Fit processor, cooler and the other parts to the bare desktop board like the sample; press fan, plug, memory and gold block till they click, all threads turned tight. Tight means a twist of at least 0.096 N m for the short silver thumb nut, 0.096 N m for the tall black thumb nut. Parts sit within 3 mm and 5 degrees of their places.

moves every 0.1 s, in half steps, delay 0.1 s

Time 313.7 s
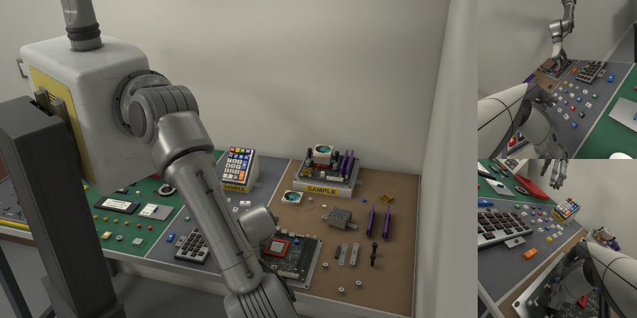C531 R495712485500600503509497600006t517536622i518568623m507548567r489547560e496642374 L444684570500600500424500565104t509510633i525388635m507387635r489387631e346611613

R517476510500502500500t499494500m500499506r500499505
R538460525500504500500t500497500i500500501m500500506r500499506
R562452541500506500500i500499500m500500507r500499506
R583456556500506500500t500501500i500499500m500500506r500499505
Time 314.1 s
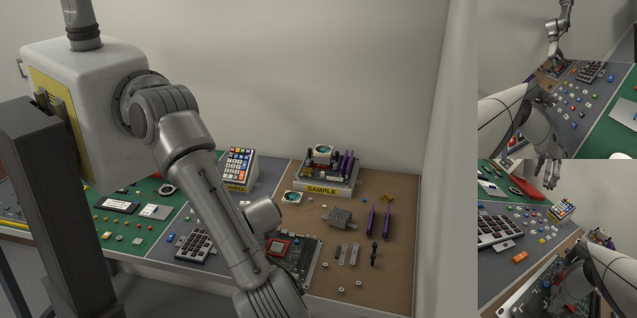C531 R500707489500600503511497599011t517531622i518570624m507548574r489545566e500641376 L444684569501600500424500565104t509510633i525388635m507387635r489387631e346611613

R599472564500508500500m500499505r500498504
R607488568500510500500m500500502
R607494573500510500500m499500502
R606496571500510500500
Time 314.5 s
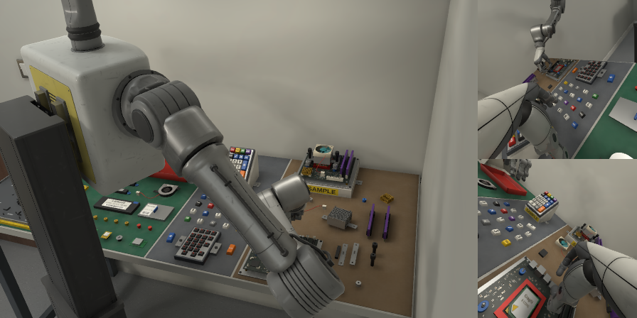C531 R521702502500600503517497598010t517532622i518569624m507547579r489543571e515640387 L444684570500600500424500565104t509510633i525388635m507387635r489387631e346611613

R606496571500510497500m500500501
R608498570500510497500e553492580
R606498571500510500500e551490584
R608498570500510500500e547490585
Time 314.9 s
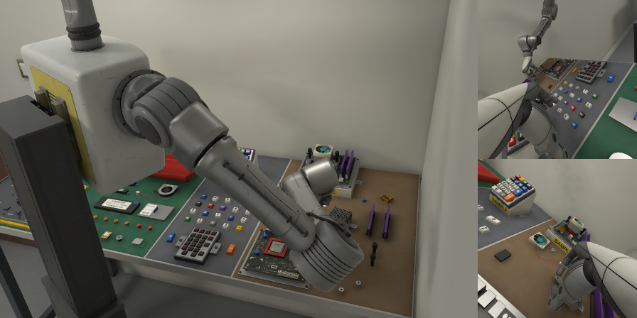C531 R543702517500600502524498597010t517532622i518570624m507547580r489543571e526639403 L444684570501600500424500565104t509510633i525388635m507387635r489387631e346610613

R606498571500508497500
R605500570500508497500
R601506567500510497500
R594516561499510498500
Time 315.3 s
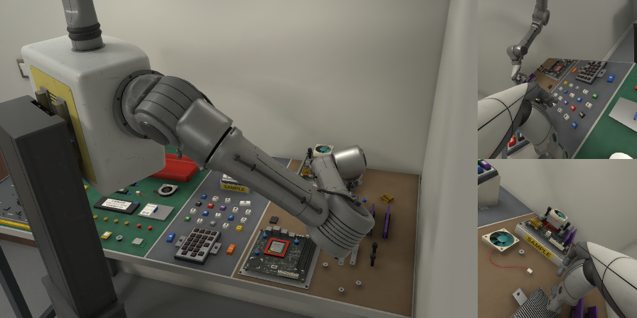C531 R565703532500600502530498596010t517532622i518570624m507547580r489543571e535637421 L444684570500600500424500565104t509510633i525388635m507387635r489387631e345611613

R580526553500508497500
R564532540500506497500
R547534530
R529528519
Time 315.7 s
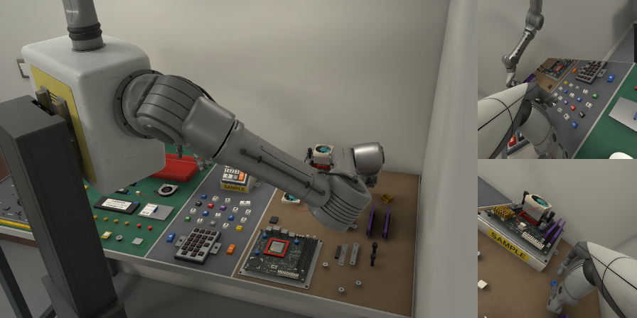C531 R581708543500600502534499594010t517532622i518570624m507547580r489543571e538636438 L444684570500600500424500565104t509510633i525388635m507387635r489387631e345610613

R512520506
R500510497
R496506495
R498504497500502500500
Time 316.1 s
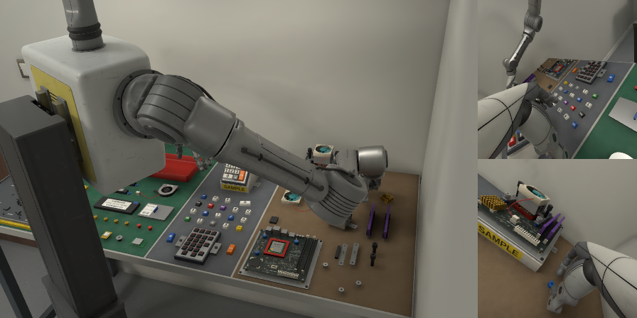C531 R584712545500600502534498594010t517532622i518570624m507547580r489543571e538636444 L444684570501600500424500565104t509510633i525388635m507387635r489387631e345610613

hold
hold
hold
hold
hold
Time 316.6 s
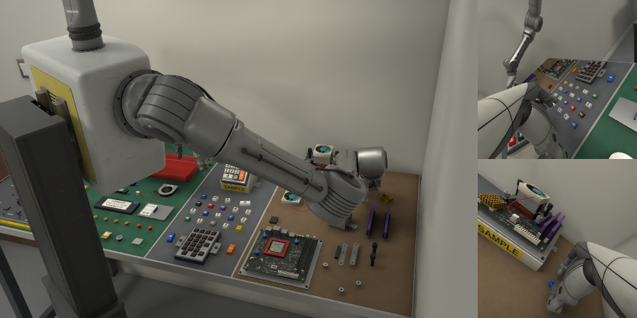C531 R584712545500600502535498594010t517532622i518570624m507547580r489543571e537637445 L444684570501600500424500565104t509510633i525388635m507387635r489387631e345610613

hold
R498498497
hold
R499496496
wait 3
R498506501
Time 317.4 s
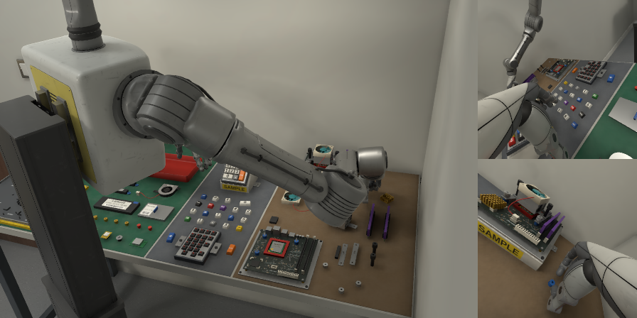C531 R584712544500600502535498594010t517532622i518570624m507547580r489543571e537637444 L444684570501600500424500565104t509510633i525388635m507387635r489387631e345610613

R497512502502498499500
R497516502
R497516500
R499512498
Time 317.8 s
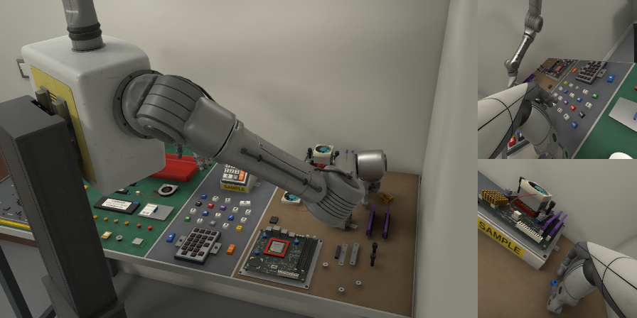C531 R584715545501600502534498594010t517532622i518570624m507547580r489543571e537638445 L444684570501600500424500565104t509510633i525388635m507387635r489387631e345610613

R498508497t500501500i500498500
Rt501504500i501495500
hold
Rt501504500i501495500
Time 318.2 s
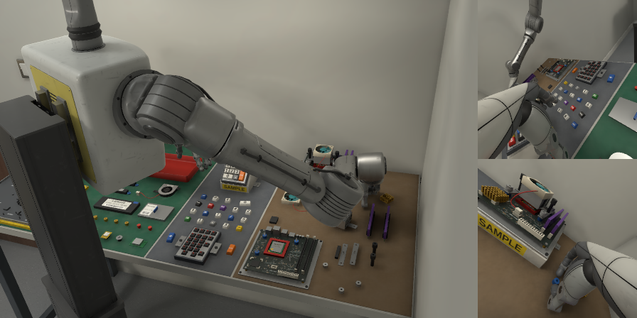C531 R584716545501600502534497594007t517534622i518567624m507547580r489543571e536639446 L444684570501600500424500565104t509510633i525388635m507387635r489387631e345610613

Rt500504500i500495500
Rt501504500i500495500
Rt500504500i500495500
Rt500501500i500498499
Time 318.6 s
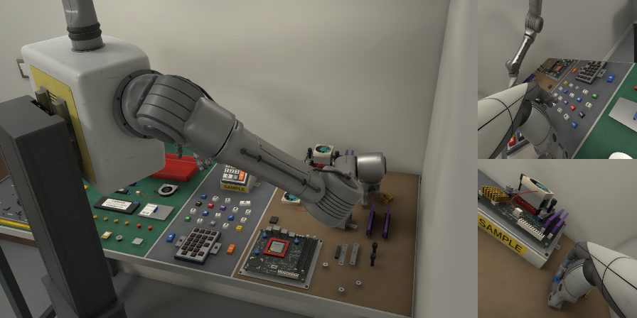C531 R584716545501600503534497594001t518538622i519564624m507547580r489543571e536639446 L444684570501600500424501565104t509510633i525388635m507387635r489387631e345610613

Rt500503499i501496498m500500498r500501499
Rt500506497i501493496m500500496r500500497
R498498497t500506498r500500497
R490486490t500506498m500500497r500500497
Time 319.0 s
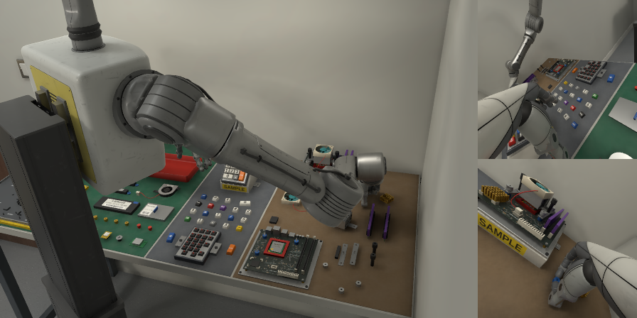C531 R584716545501600502534498594000t518539622i519563623m507547577r489543569e536639446 L444684570501600500424500565104t509510633i525388635m507387635r489387631e345610613

R479470478t500506498i501494498m500500497r500500497
R458454456t500506498m500500497r500500497
R439442436t500506498m500500497r500500497
R421438419t500506498m500500497r500501497
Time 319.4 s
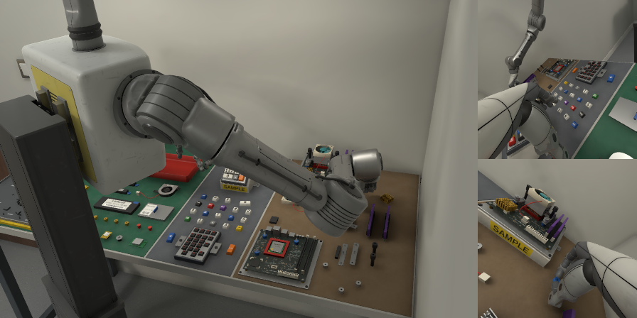C531 R578710539501600502535497594000t518539622i519562623m507547574r489543565e536639438 L444684570501600500424501565104t509510633i525388635m507387635r489387631e345610613

R411440409e488484385
R405454403498500501500t500506498m500500497r500501498
R401468401
R397484399t500506498m500501498r500501498
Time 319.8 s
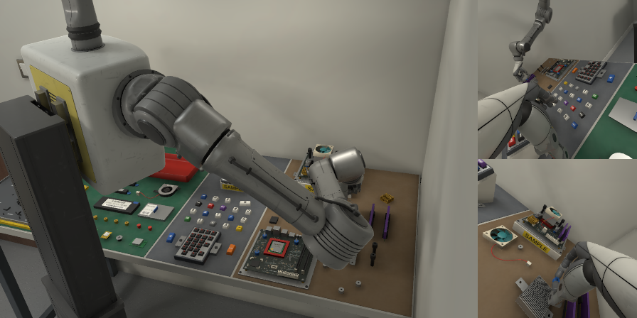C531 R560699521502600502535497594000t518539622i519562623m507547570r489545562e533637413 L444684569501600500424501565104t509510633i525388635m507387635r489387631e345610613

R399494398
R401504401
R409508408t500506498m500501499r500501499
R417514417
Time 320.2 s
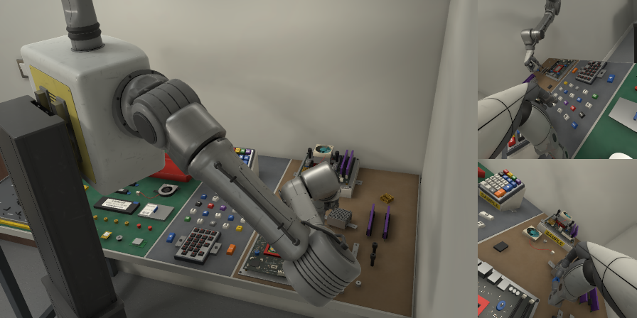C531 R540698501502600502535497594000t518539622i519562623m507548569r489546560e522636392 L444684569500600500424501565104t509510633i525388635m507387635r489387631e345610613

R425516424
R428518429
R431518432
R441516439
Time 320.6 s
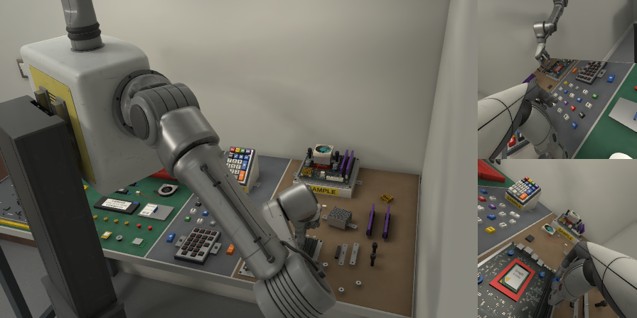C531 R525701486501600502535498594000t518539622i519562623m507549568r489546560e509635377 L444684570500600500424500565104t509510633i525388635m507387635r489387631e346610613

R452512451
R472512471
R489512491
hold
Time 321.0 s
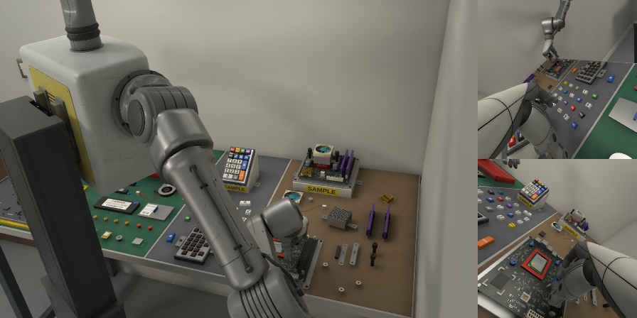C531 R517704477501600502535498594000t518539622i519562623m507549568r489546560e499633368 L444684569501600500424500565104t509510633i525388635m507387635r489387631e346610613

R500504500
hold
hold
hold
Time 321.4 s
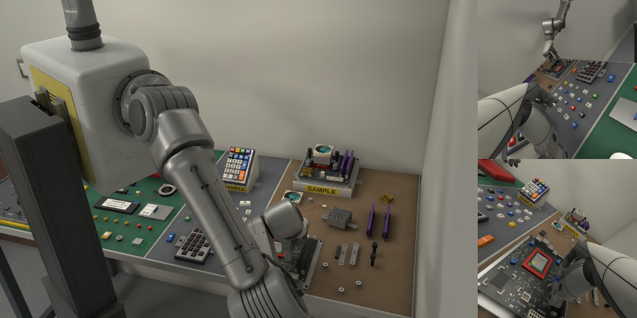C531 R517705477501600502535498594000t518539622i519562623m507549568r489546560e499634368 L444684570500600500424500565104t509510633i525388635m507387635r489387631e346610613

hold
hold
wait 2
R498500501
hold
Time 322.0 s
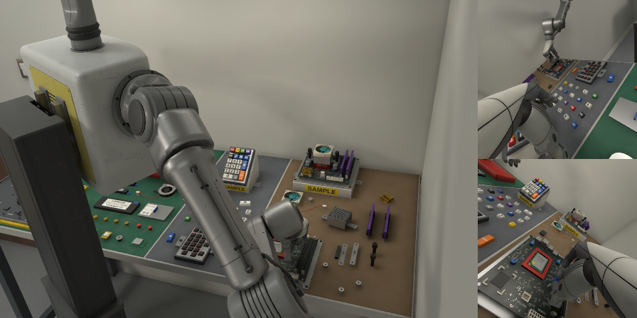C531 R517705477501600502535498594000t518539622i519562623m507549568r489546560e499634368 L444684570500600500424500565104t509510633i525388635m507387635r489387631e346610613

hold
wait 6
R498502497503500500500
R496504495506500501500
R496510495
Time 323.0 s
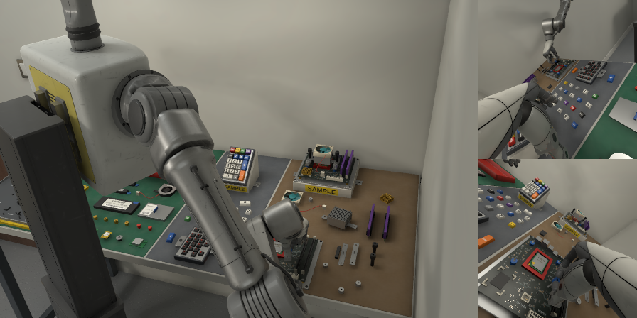C531 R517705478501600502535498594000t518539622i519562623m507549568r489546560e498634368 L444684570500600500424500565104t509510633i525388635m507387635r489387631e346610613

R498514497
R498518501
R498518501
R499518498
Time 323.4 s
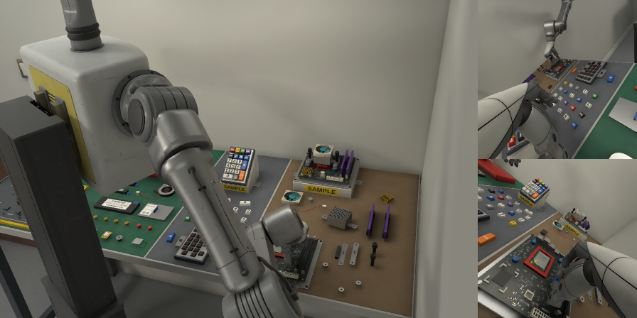C531 R517709478500600504535496594000t518539622i519562623m507549568r489546560e496636368 L444684569500600500424500565104t509510633i525388635m507387635r489387631e346610613

R499516498
R499512498
hold
hold
